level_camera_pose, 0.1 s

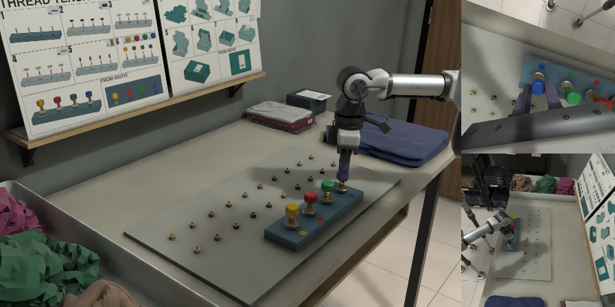R 274 506 1036, -1 100 1, -18 0 -98, 27. Base. Camera 597, 0 40 92, 100 0 0
R569627509499600501482500402027 B500500500

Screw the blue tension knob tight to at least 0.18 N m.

R569627509499600501435500424017
